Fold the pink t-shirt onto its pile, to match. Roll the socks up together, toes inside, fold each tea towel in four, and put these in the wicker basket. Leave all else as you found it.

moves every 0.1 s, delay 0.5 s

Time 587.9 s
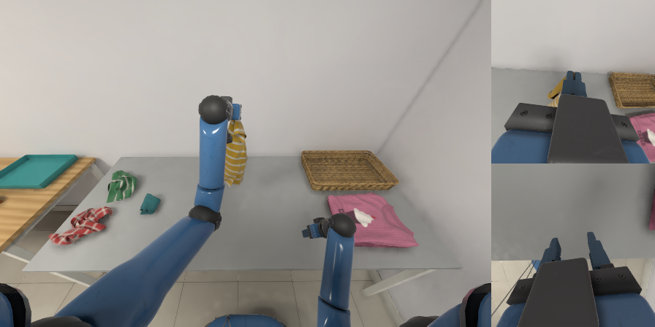C542 R569678337487591538598507517050e553659246 L488567405516540590599499483002e468615318 E500542

R490483513513491505500 L505479492504505499500
R490482512513491506500 L505479492504504499500
R489482512513491506500 L505479492504504498500
R489482512513491506500 L505479492504505498500
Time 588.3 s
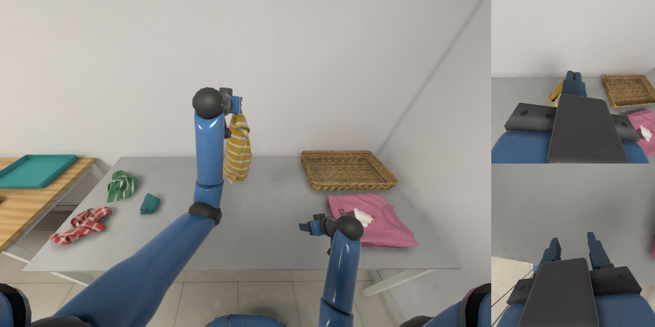C542 R564670343472581552594511533050e553659246 L490558402522535591597499476002e468612320 E500542

R490481511513490506500 L505479492504505499500
R490481511513490505500 L505480492504504499500
R490482511514491505500 L505479492504504499500
R490483510513491506500 L505480492504505499500
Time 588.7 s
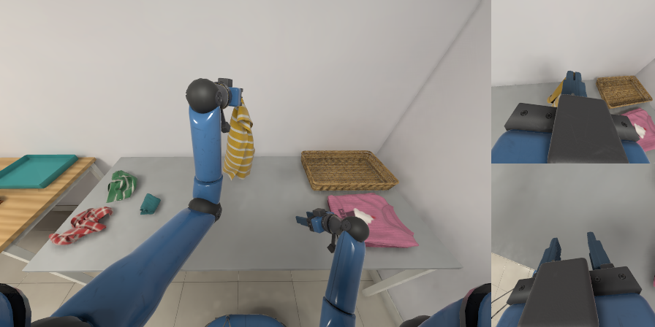C542 R560663348458567562587510548050e554659247 L492549398529529591595499470002e468609322 E500542

R491484509511492505500 L504482492504504499500
R493486508510493504500 L504484494503503499500
R495490506507495503500 L503489496502502499500
R497493503504497502500 L502493497502502500500
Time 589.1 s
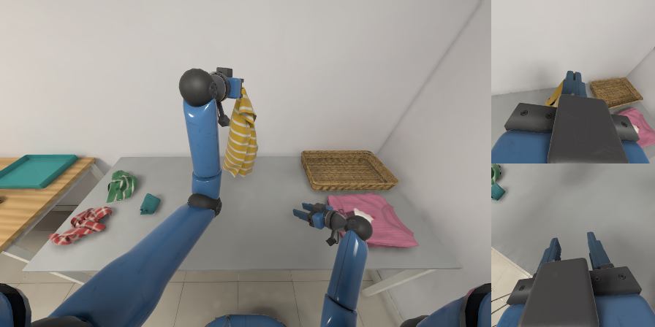C542 R555655353444550566578506562050e555659249 L494540395536523591593499464002e468605323 E500542

R498496501502498501500 L501496498
hold
L500499499
hold
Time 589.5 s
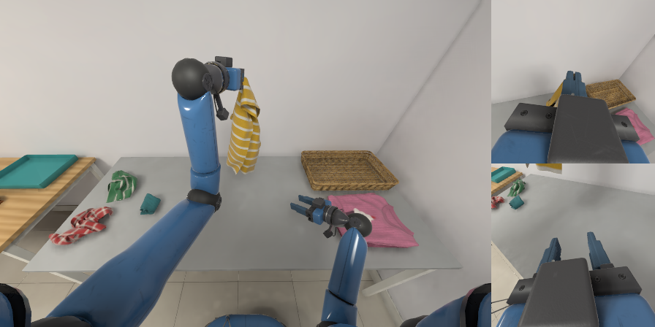C542 R552649357434536566571501570050e557658252 L496534392540518590591500459002e468602325 E500542

hold
hold
R499500500
R499500499 L499500499
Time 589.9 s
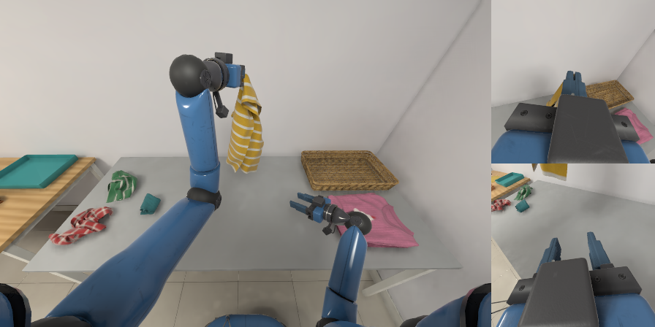C542 R552648357433534566570500571050e557658253 L496533392541517590591500458002e468601325 E500542

hold
hold
L500499500
hold
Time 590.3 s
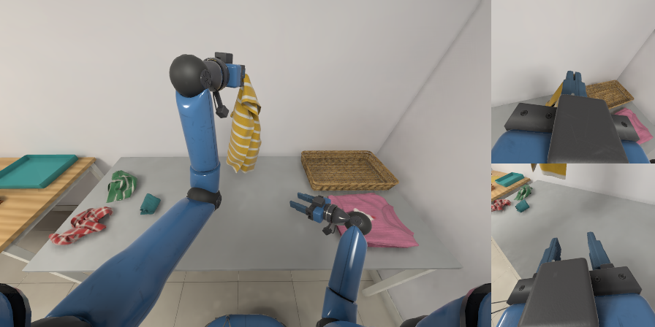C542 R552648357433535566570500571050e557658253 L496533392541517590591500458002e468601325 E500542

hold
hold
hold
hold
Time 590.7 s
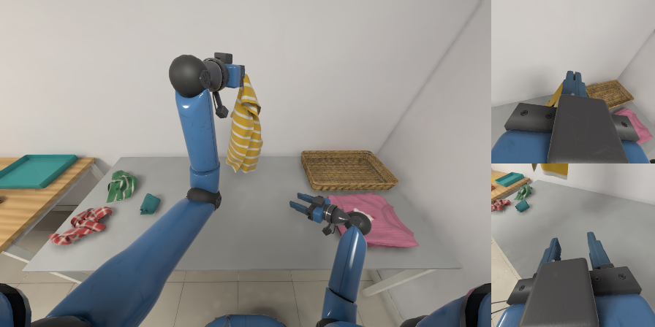C542 R551648357433535566570500571050e557658253 L496533392541517590591500458002e468601325 E500542

hold
hold
hold
hold
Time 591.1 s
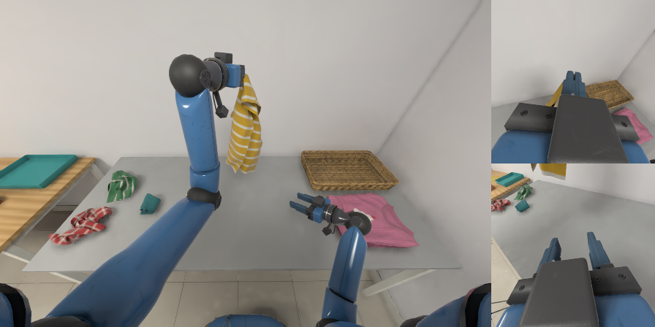C542 R551648357433535566570500571050e557658253 L496533392541517590591500458002e468601325 E500542

hold
hold
hold
hold
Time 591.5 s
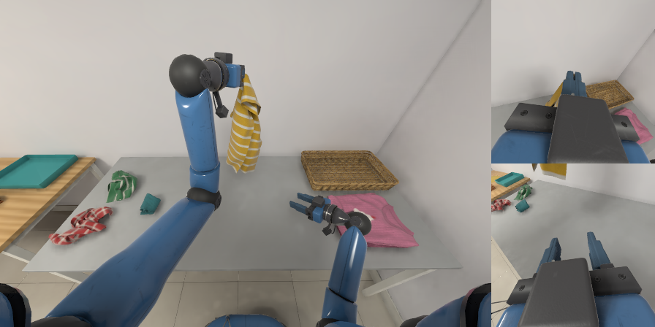C542 R551648357433535566570500571050e557658253 L496533392541517590591500458002e468601325 E500542

hold
hold
hold
hold
hold
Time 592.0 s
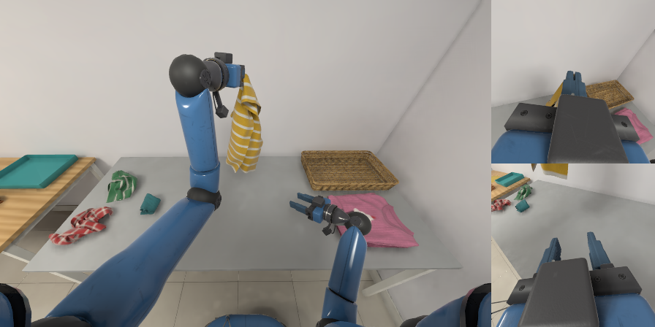C542 R551648357433535566570500571050e557658253 L496533392541517590591500458002e468601325 E500542

R498499500501499502490 L500499498500501499500
R496499500502498503500 L499498497500503500500
R493499500503497505500 L499498495500505500500
R491498499503496507500 L498497493500506500500
R489497499504494509500 L498496491500508500500
R487497499505493511500 L498495490500509500500
R487497499505493512500 L498496490500510500500
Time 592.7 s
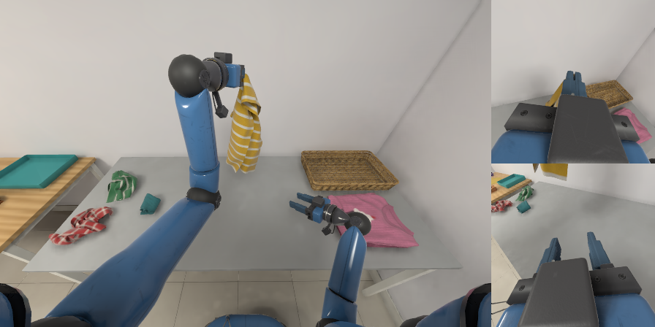C542 R550648357431532565569501572045e557658253 L496533391543517589590500457002e467601325 E500542

R487497499505493511500 L498496490500510500500
R487497499505493511500 L498496490500510500500
R487497499505493511500 L498496490500510500500
R487497498505494511500 L498495490500510500500
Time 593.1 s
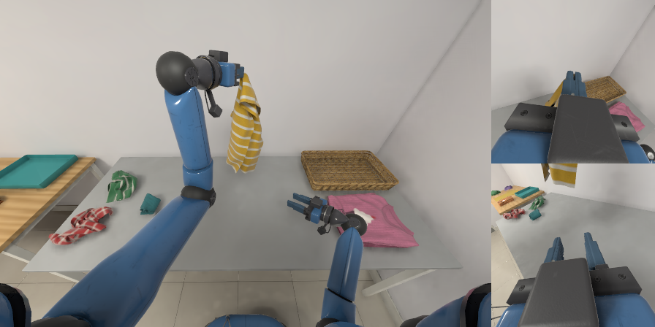C542 R546647357423518561562505578040e557658253 L495531388552517584585500447002e462600327 E500542

R488497498505494512500 L498495490500510499500
R488497498505493512500 L498496489500510499500
R488497499505493511500 L497496489500510500500
R488497499505493511500 L497495490500510500500
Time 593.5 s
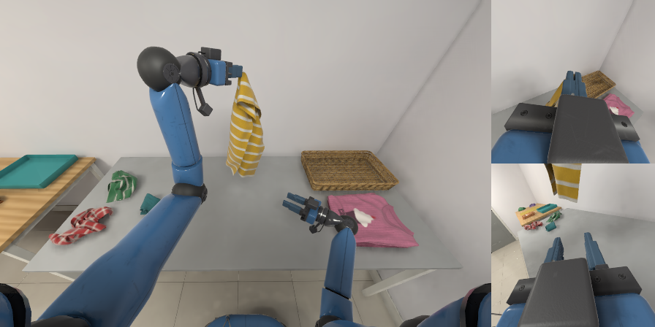C542 R540646357415500552552509585040e557658254 L494530383564518575576500435002e455598329 E500542

R488497498505493511500 L498495489500510500500
R488497498505493511500 L498496489500510500500
R489497498505493511500 L498496489500510500500
R489497498505493511500 L497495489500510500500
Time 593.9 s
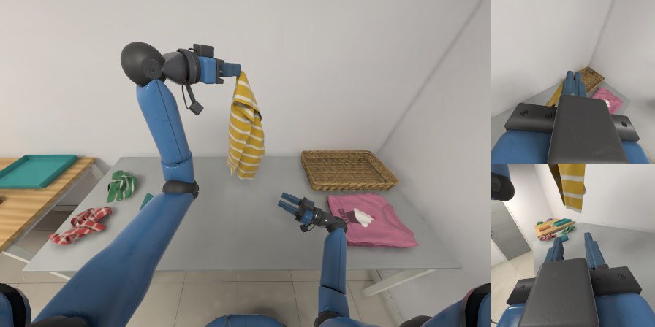C542 R535645356412481543542510590040e557658256 L493528379574517564565500424002e449597330 E500542

R489498498505493511500 L497495489500510500500
R489497498505493511500 L497496489500510500500
R489497498505493511500 L497496489500510500500
R490498498505493511500 L497496489500509500500
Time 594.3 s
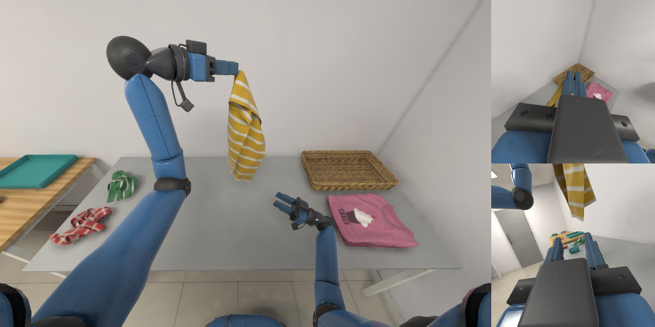C542 R529643356413463531530509595040e558657261 L492526374583517553553500415002e444595331 E500542

R490498498505493511500 L497496489500509500500
R490498498505493511500 L498495489500510500500
R490498498505493511500 L497495489500510500500
R491498498504494510500 L497496490500509500500
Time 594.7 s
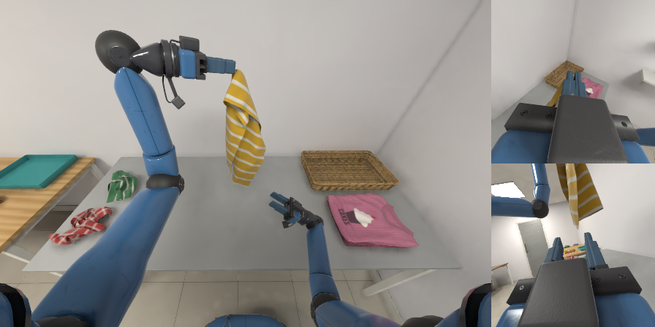C542 R524642355418446519518506598040e557655267 L491524370590518540540500408002e439592331 E500542

R493498498504495508500 L497497492500507499500
R495498499503496506500 L498498493500505499500
R496499499502497504500 L499498495500504500500
hold
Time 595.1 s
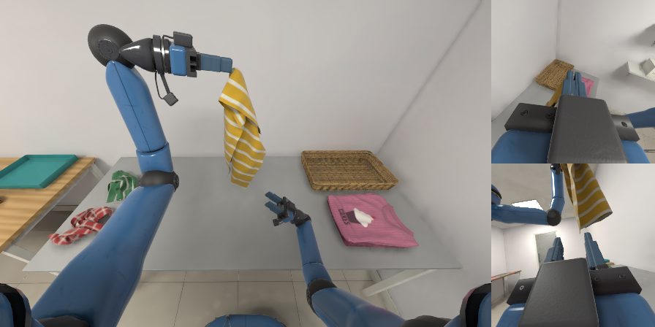C542 R520642354427432506507500600040e556652277 L490522365595518526527500404002e436590332 E500542

hold
hold
hold
hold
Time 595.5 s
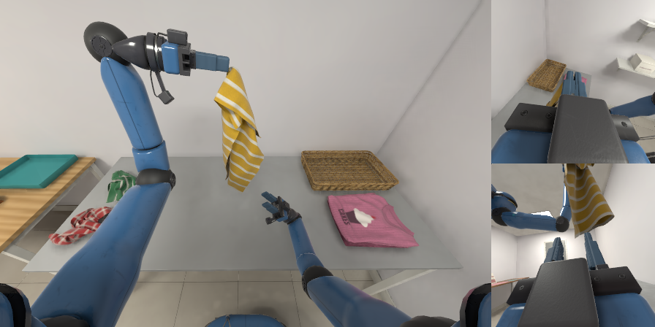C542 R518641354434425498501496600040e554650283 L489522362597517518518500402002e434589332 E500542

hold
hold
hold
hold
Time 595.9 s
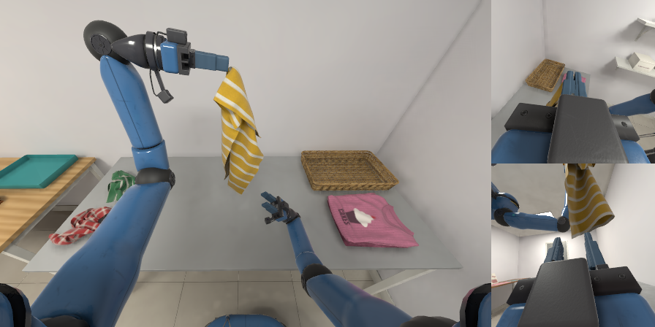C542 R518641354434425498501496600040e554650283 L489521362597517518518500402002e434589332 E500542

hold
hold
hold
hold
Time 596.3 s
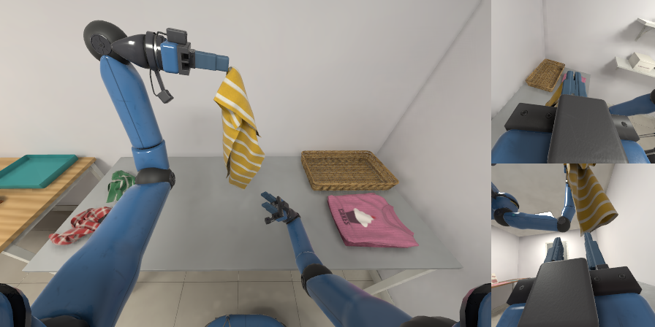C542 R518641354434425498501496600040e554650283 L489522362597517518518500402002e434589332 E500542

hold
hold
hold
hold
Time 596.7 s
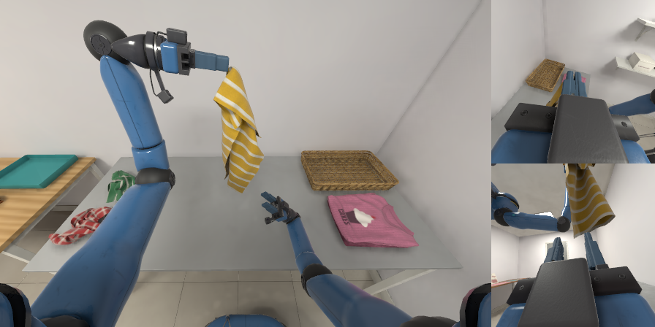C542 R518641354434425498501496600040e554650283 L489521362597517518518500402002e434589332 E500542

hold
hold
hold
hold
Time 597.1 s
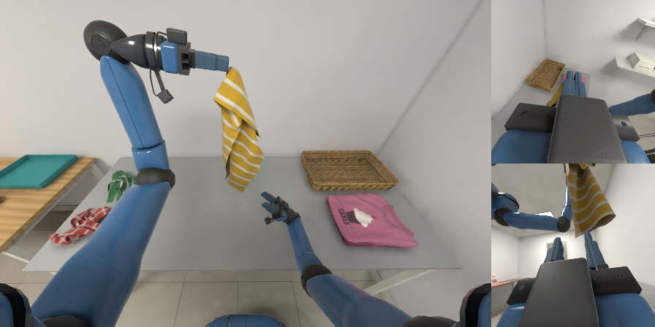C542 R518641354434425498501496600040e554650283 L489521362597517518518500402002e434589332 E500542

hold
hold
hold
hold
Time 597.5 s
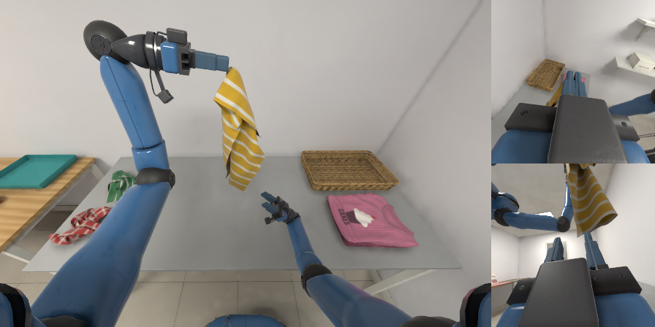C542 R518641354434425498501496600040e554650283 L489521362597517518518500402002e434589332 E500542

hold
hold
hold
hold
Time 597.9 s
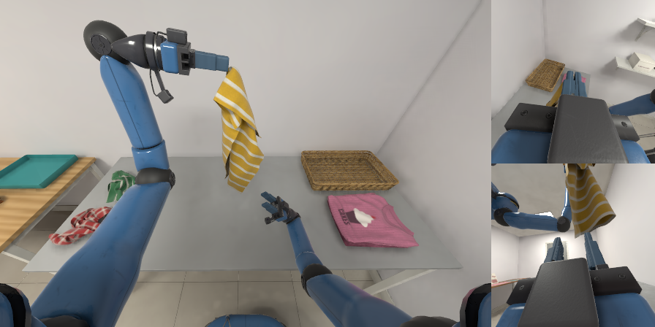C542 R518641354434425498501496600040e554650283 L489521362597517518518500402002e434589332 E500542

hold
hold
hold
hold
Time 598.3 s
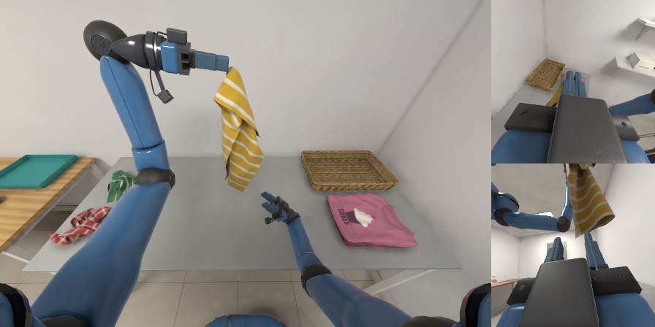C542 R518641354434425498501496600040e554650283 L489521362597517518518500402002e434589332 E500542

hold
hold
hold
hold
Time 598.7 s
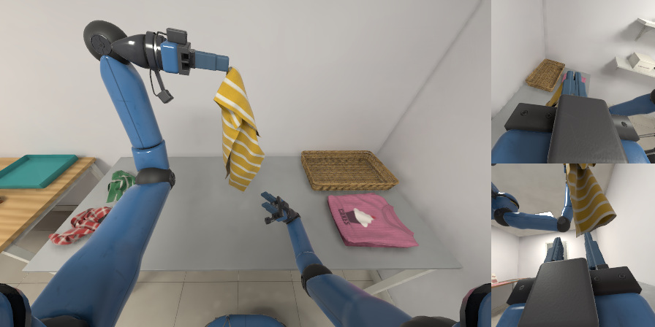C542 R518641354434425498501496600040e554650283 L489521362597517518518500402002e434589332 E500542

hold
hold
hold
hold
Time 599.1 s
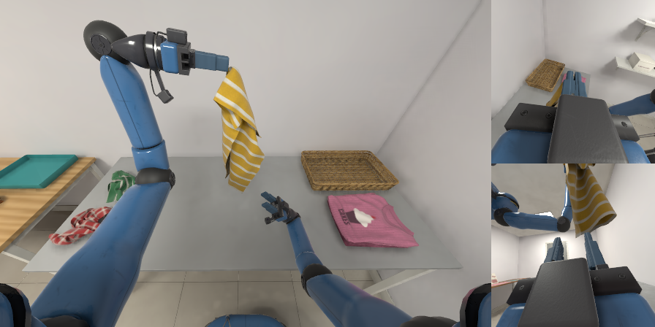C542 R518641354434425498501496600040e554650283 L489521362597517518518500402002e434589332 E500542

hold
hold
hold
hold
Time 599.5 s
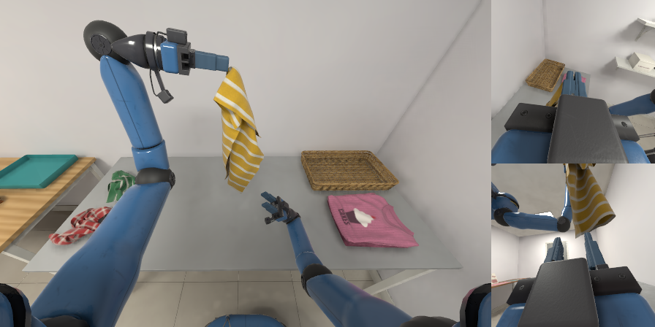C542 R518641354434425498501496600040e554650283 L489521362597517518518500402002e434589332 E500542

hold
hold
hold
R497499500500501501500
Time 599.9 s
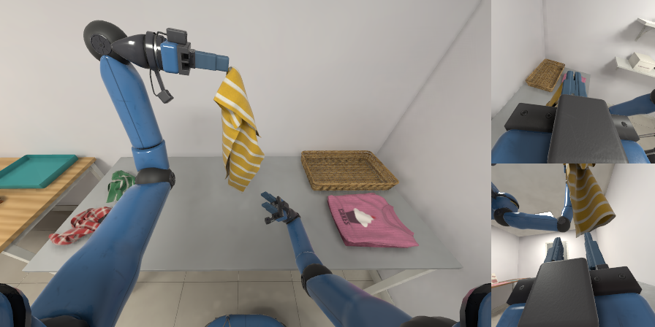C542 R518641354434425498501496600040e554650283 L489521362597517518518500402002e434589332 E500542

R494498500
R490496500500502501500
R487494501500502502500
R484493501500503502500
R482492501500504502500
